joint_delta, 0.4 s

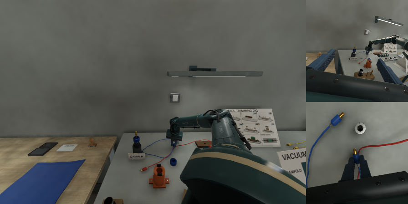R joints 90 82 -121 67 -84 57 55, 366 -664 41, 5 -13 -99, -94 -34 -1, 15. L joints 25 25 7 131 -83 76 -21, 383 111 400, 28 -96 -7, -96 -28 -3, 110. Torso joints 470. Base. Head -51 18. Camera 88 -72 592, 60 -74 -32, -78 -63 0

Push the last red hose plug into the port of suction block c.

R511560519599425556838485 L500500500501500500500500 B500500500
